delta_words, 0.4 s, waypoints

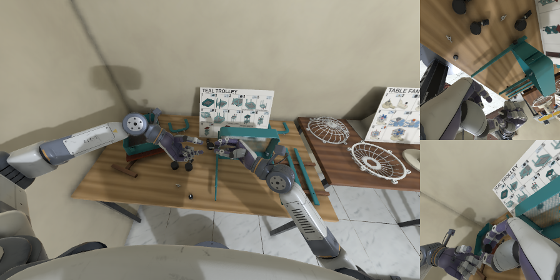R 30 405 310, -100 3 7, 7 14 99, 14, tips 15 32 125, 24 61 125, 6 62 125, -10 43 56, -22 42 51. L -37 408 316, 100 0 -8, 0 -100 9, 20, tips 15 -22 124, 15 -72 125, 6 -43 74, -10 -40 66, -21 -39 59. Base. Head 5 49. Camera 678, 0 76 65, 100 0 0

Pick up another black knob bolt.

R right 2 tipaway 0 close 14t501508498i499495499m500496499r500500500l501499501 L right 1 tipaway 0 close 1t500500500i500501500m500500500r500500500l500500500 B500391500 E500500
